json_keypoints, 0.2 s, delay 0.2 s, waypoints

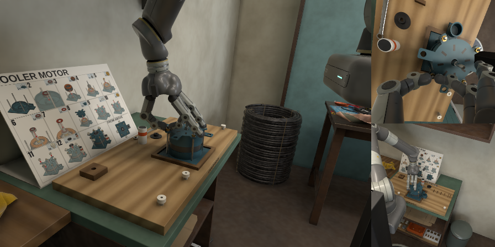R 557 0 116, -15 -12 -98, -98 -12 16, 5, tips 0 -15 158, 30 101 174, 0 13 160, -30 103 173. Camera 305 635 379, 28 -90 -34, -95 -32 6
{"arm": {"points": [574.5, 14.4, 234.3, 569.0, 1.4, 114.4, 544.8, -1.5, 118.4], "thumb": [0.0, -15.4, 158.0], "index": [30.3, 101.2, 173.8], "middle": [0.0, 12.6, 160.3], "ring": [-30.3, 103.2, 173.4]}}

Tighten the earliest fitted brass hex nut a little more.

{"arm": {"points": [576.0, 14.2, 233.4, 566.1, 10.2, 113.1, 549.3, -10.3, 118.2], "thumb": [0.0, -16.7, 157.9], "index": [30.3, 101.1, 173.7], "middle": [0.0, 13.5, 160.1], "ring": [-30.3, 108.2, 170.4]}}
